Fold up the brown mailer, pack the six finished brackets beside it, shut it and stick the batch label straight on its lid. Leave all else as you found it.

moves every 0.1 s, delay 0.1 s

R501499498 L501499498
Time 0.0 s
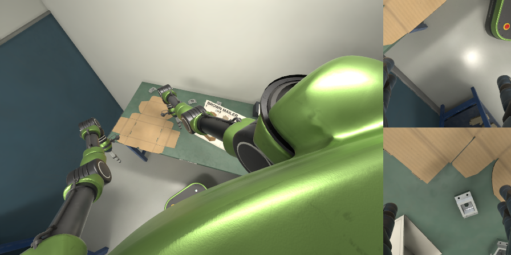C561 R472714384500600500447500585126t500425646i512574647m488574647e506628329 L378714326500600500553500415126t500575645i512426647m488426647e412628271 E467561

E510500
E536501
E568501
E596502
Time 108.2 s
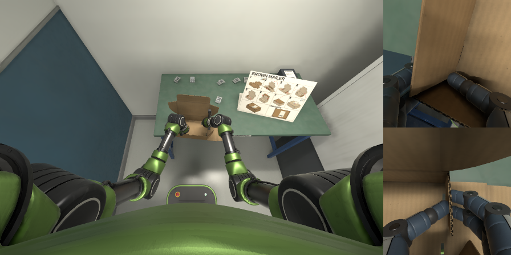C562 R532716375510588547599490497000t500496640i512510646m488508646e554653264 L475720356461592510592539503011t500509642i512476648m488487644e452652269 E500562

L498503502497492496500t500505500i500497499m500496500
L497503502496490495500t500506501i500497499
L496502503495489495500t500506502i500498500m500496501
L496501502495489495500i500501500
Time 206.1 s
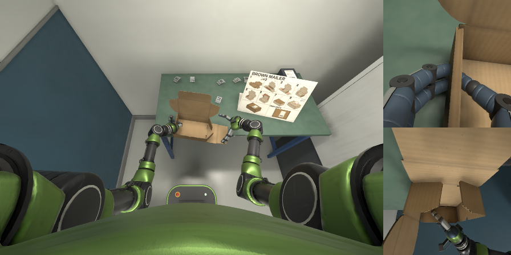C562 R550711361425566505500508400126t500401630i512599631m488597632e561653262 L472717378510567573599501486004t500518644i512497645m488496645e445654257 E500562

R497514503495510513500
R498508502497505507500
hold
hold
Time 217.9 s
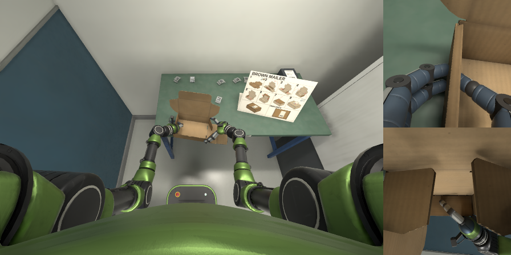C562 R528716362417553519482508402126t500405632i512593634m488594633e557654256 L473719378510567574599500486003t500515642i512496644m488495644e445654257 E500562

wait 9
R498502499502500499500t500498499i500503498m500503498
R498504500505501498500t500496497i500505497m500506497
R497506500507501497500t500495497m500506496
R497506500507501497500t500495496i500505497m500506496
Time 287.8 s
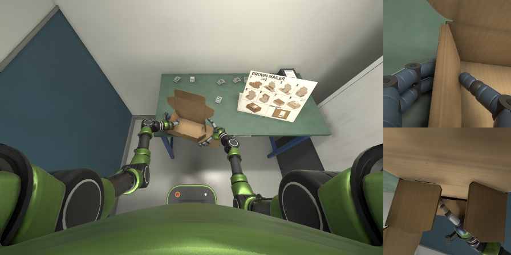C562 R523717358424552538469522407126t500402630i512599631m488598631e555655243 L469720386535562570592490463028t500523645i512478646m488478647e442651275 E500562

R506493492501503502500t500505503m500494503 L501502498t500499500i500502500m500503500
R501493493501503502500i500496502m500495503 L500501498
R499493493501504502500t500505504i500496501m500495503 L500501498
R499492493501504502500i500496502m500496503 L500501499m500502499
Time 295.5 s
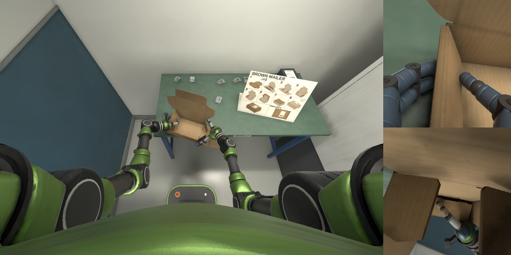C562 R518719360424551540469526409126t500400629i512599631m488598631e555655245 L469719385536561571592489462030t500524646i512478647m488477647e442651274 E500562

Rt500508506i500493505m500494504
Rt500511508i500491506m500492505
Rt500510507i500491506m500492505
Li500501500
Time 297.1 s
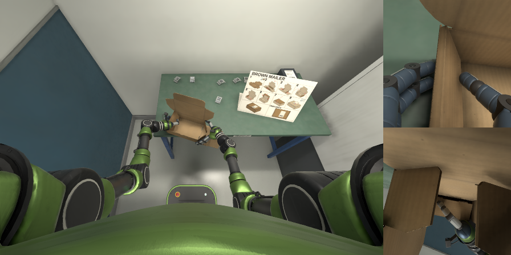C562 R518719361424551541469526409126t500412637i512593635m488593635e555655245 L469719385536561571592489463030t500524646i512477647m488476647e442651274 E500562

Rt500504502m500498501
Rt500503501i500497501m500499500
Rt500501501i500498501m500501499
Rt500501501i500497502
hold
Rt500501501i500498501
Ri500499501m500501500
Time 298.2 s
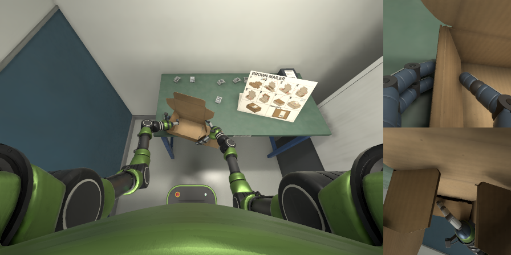C562 R518719361424551541469526409126t500409636i512594634m488594634e555655245 L469719385536561571592489463030t500524646i512477647m488476647e442651274 E500562

Ri500498501
Rt500504502i500495503m500498501
R499500500501500500500t500507504i500492504m500496503
R498500500501501500500t500508504m500495503
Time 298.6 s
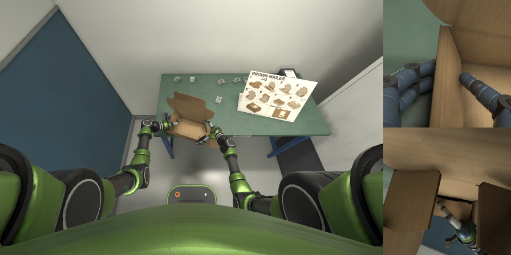C562 R518719361424551541469526409126t500410636i512594634m488594634e555655245 L469719385536561571592489463030t500524646i512477647m488476647e442651274 E500562

Rt500506503 L500501499
R497500500500502499500t500504502i500496503m500497501
Rt500502501m500499500
Rt500501501i500497502m500500501
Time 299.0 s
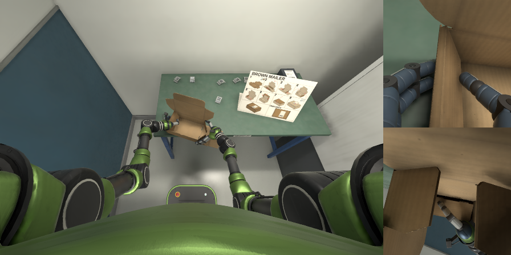C562 R517719361425551542467526409126t500412637i512593634m488593634e555655245 L469719385536561571592489463030t500524646i512477647m488476647e442651274 E500562

Rt500501501i500498502m500500501
R499499500501500500500i500496502m500499501
Rt500504502i500495503m500497501
Rt500506503i500493504m500496502
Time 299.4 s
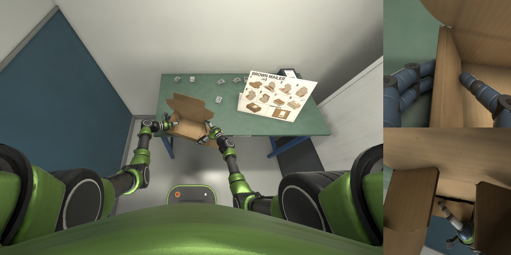C562 R517719361425551542467526409126t500410636i512593635m488594634e555655245 L469719385536561571592489463030t500524646i512477647m488476647e442651274 E500562

hold
Rt500503502i500495503m500499501
Rt500502502
hold
Ri500496503m500499501
Rt500502501i500499501m500501500
R499500500500500500500i500500501m500501499
R499500500498500501500t500501501i500500499
R499500500497500501500i500498501m500499500
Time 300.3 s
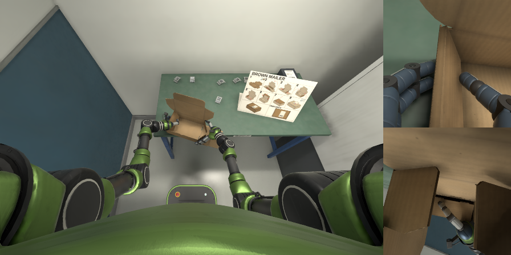C562 R517719361425551542467526409126t500410636i512594634m488594634e555655245 L469719385536561571592489463030t500524646i512477647m488476647e442651274 E500562

R499500501496500501500t500504502i500496502m500498501
R499501501496500501500i500497502
R499501501495500502500i500497502
Rt500503502i500498501
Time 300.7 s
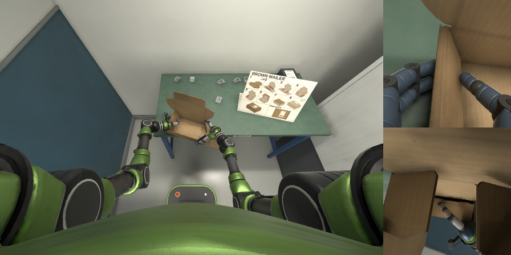C562 R517719361424551540466522408126t500411636i512593634m488594633e555655246 L469719385536561571592489463030t500524646i512477647m488476647e442651274 E500562

R499500500
hold
Ri500499501m500499501
Rt500502501
Ri500500501
Ri500499500
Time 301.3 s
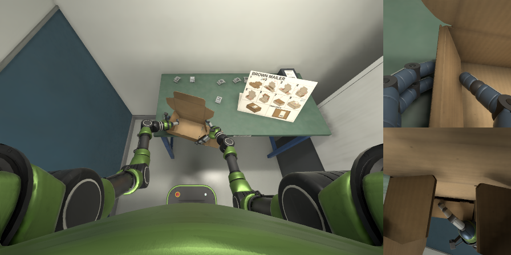C562 R517719361424551539466519408126t500411636i512593634m488595633e555655246 L469719385536561571592489463030t500524646i512477647m488476647e442651274 E500562

Ri500499500
Rt500504503i500496502m500495503
Rt500505503i500496503
Rt500504502i500497502m500496502
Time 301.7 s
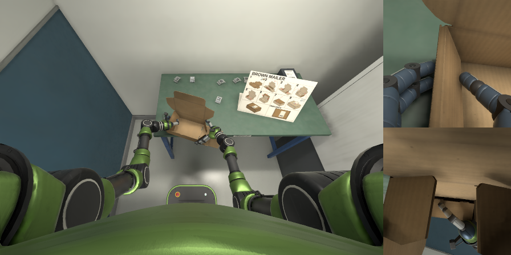C562 R517719361424551539466519408126t500411636i512593634m488594633e555655246 L469719385536561571592489463030t500524646i512477647m488476647e442651274 E500562

Rt500503501m500498501
Rt500502501i500499501m500499501
Ri500499500
hold
R499499499499500500500i500497502m500498502
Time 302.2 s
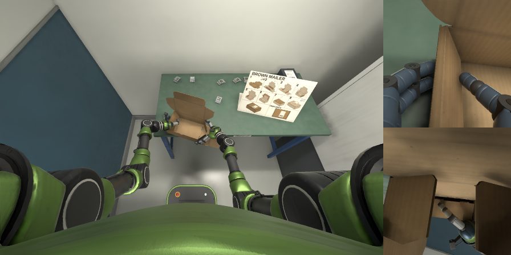C562 R517719361424551539466519408126t500411636i512593634m488594634e555655246 L469719385536561571592489463030t500524646i512477647m488476647e442651274 E500562

R499498499498500501500
Ri500499501m500498501
Ri500498501
R499499500499500500500t500504503i500497502m500497502
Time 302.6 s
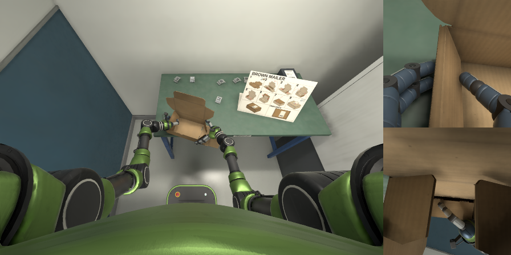C562 R517719361423551538466517408126t500411636i512592635m488594634e555655246 L469719385536561571592489463030t500524646i512477647m488476647e442651274 E500562

hold
Rt500503502m500498501
Ri500499501m500499501
Rt500502501
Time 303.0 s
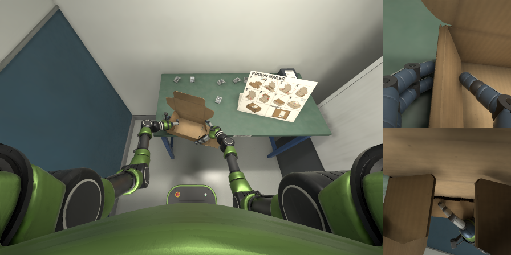C562 R517719361423552538465517408126t500411637i512593635m488594634e555655246 L469719385536561571592489463030t500524646i512477647m488476647e442651274 E500562

Ri500499500m500499500
Ri500499500
Ri500500499
hold
Rm500501500
Ri500501500 L500501499502500500500t500493498i500507498m500508498
L499501499502500502500t500485495i500513496m500514496
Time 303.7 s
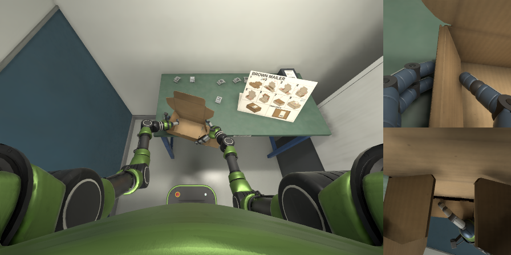C562 R517719361423551538465517408126t500411636i512592634m488594634e555655246 L469719385536561571592489463030t500524646i512477647m488476647e442651274 E500562

Rm500499501 L498501499503500504500t500476489i500521492m500522492
L498501499503501504500t500475487i500524490m500525489
Ri500498501 L498500499503501504500t500484492i500523490m500524490
Ri500496503m500495503 L498500499503501504500t500488495i500523490m500524489
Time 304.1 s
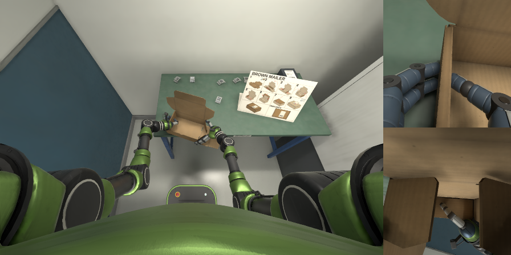C562 R517719361423552538465517408126t500411636i512595633m488596632e555655246 L468719386533561572593493463004t500506639i512485645m488484645e442651273 E500562

Rt500503502i500495503m500494503 L497500499504501504500
L497500499504501504500m500523490
Rm500497502 L498500499503501503500t500486494
Ri500498501m500499501 Lm500521490
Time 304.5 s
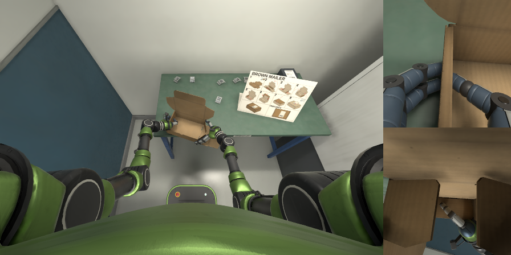C562 R517719361423552538466517408126t500411636i512593634m488593634e555655246 L467719386530561573593499463003t500508640i512487645m488488645e442652272 E500562

Rt500502502i500499501 L499501499
Rt500502501m500499501
Ri500499500
Ri500499500
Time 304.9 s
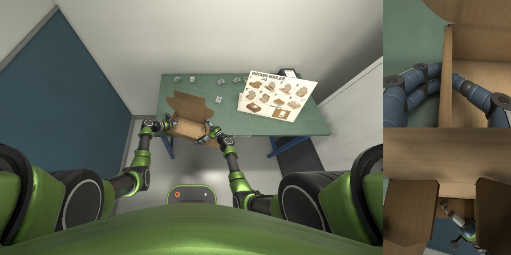C562 R517719361423552538466516408126t500411637i512593634m488594633e555655246 L467719386529561573593501462003t500508641i512488645m488488645e442652272 E500562

hold
Ri500500501
Rm500499501
hold
Ri500500499
Rt500503502i500498501m500495503 Lt500486494i500522489m500521489
Rt500505503i500497502m500493504
Rt500504502m500495503
Rt500502501i500498501m500497502
Ri500499500m500498501 L500502499
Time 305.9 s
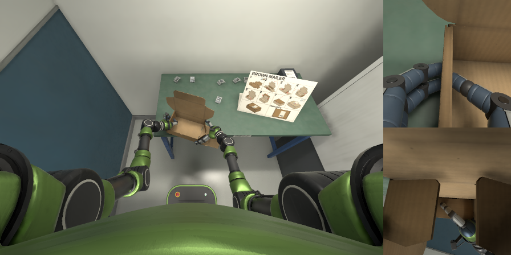C562 R517719361423552538466516408126t500412637i512593635m488593634e555655246 L467719386529561573593501462003t500509641i512488645m488489645e442652272 E500562

Rt500501501 L500504499
Rm500499501 L500506499
L500507499503501499500
L500508499
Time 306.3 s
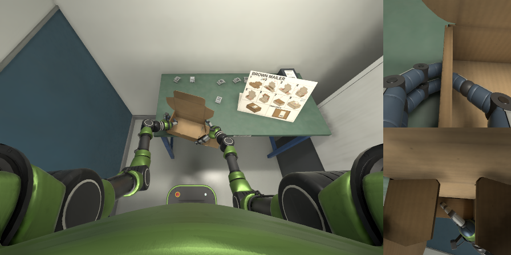C562 R517719361423552538465516408126t500411637i512593634m488593634e555655246 L467719386529562573593501462003t500509641i512488645m488489645e442651273 E500562

Ri500500501 L500509499t500487495
L500511499t500482490i500519491m500518491
Rt500501501i500501500 L500512498504500499500
L500512498
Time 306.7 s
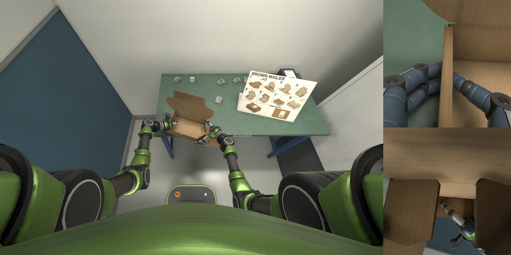C562 R516719362423552538465516408126t500411637i512594634m488594634e555655248 L467720387529562573593501462003t500509641i512488645m488489645e442651274 E500562

Rm500499500
hold
hold
hold
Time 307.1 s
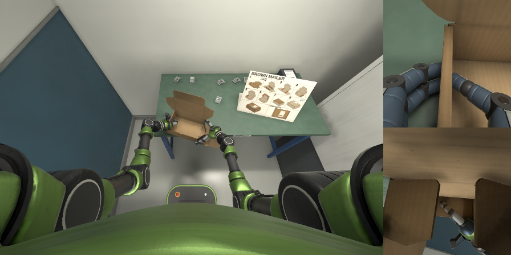C562 R516719362423551538466516408126t500411637i512594634m488593634e555655248 L467720387528562573593502462003t500509641i512488645m488489645e442651275 E500562

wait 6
L500513498
L500514498
L500515498505500497500
L500516498
Rm500501500
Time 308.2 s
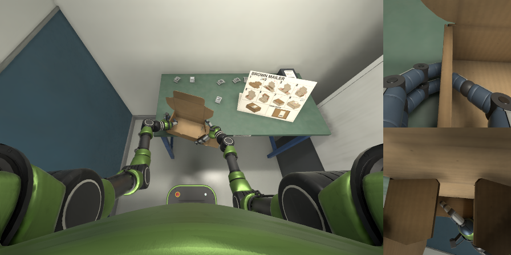C562 R516719362423551538466517408126t500411637i512594634m488593634e555655248 L467720388529561574593502462003t500509641i512488645m488489645e442651275 E500562

hold
hold
Rt500496496i500497501m500498501
Rt500495495
Rt500495495 L500516498
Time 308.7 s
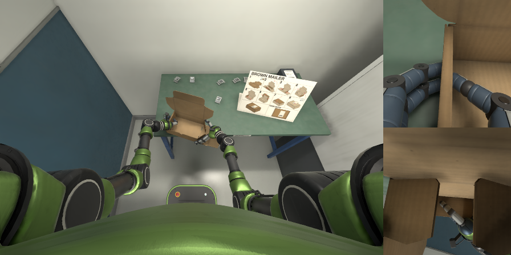C562 R516719362423551538466517408126t500410636i512593635m488593634e555655248 L466720388529562573593502462003t500509641i512488645m488489645e442651275 E500562

Rt500498499
Rt500500501
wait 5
L500513498
L500510498504501498500
L500507498503501498500
L500504498502500499500t500486493i500514494m500514494
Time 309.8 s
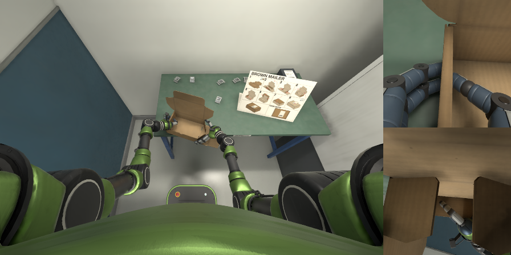C562 R516719362423551538466517408126t500407634i512592635m488592635e555655248 L466720388528562573593502462003t500509641i512488645m488489645e442651275 E500562

Rm500499501 Lt500495498i500505498m500505498
Rm500498501 Lt500501500i500499500m500499500
Lt500502500i500498500m500498500
Ri500498502 Lt500502500i500498500m500498500
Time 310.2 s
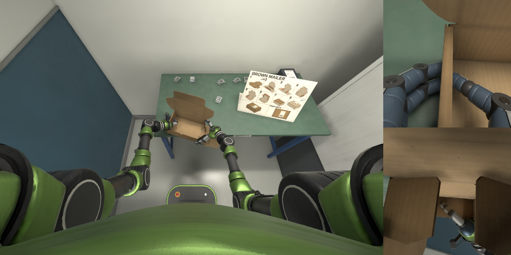C562 R517719361423552538466517407126t500407634i512592634m488593634e555655247 L467720386528562573593502463006t500511641i512487645m488487645e442651273 E500562

Rm500498502
Lt500501500
hold
Rm500498501 Lt500499500
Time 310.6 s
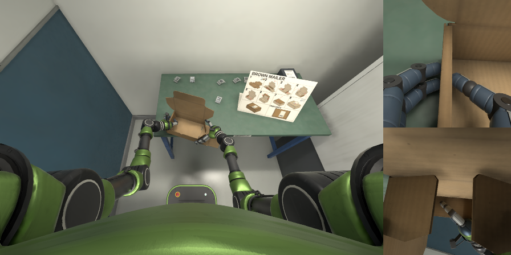C562 R516719361423552538466517408126t500407634i512592635m488592635e555655247 L467720386528562573593502463010t500512641i512485645m488486645e442651273 E500562

hold
L500503499
Ri500499500 L500501499
Ri500500499 L500499499
L500498499
L500497499
L500497499
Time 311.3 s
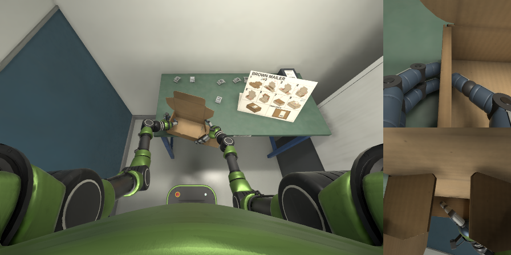C562 R517719361423552538466517408126t500407634i512591635m488591636e555655246 L467719386528562573593502463009t500511641i512485645m488485645e442651272 E500562

Rm500500499 Li500501499m500501499
hold
Rm500501499
Rm500501500
hold
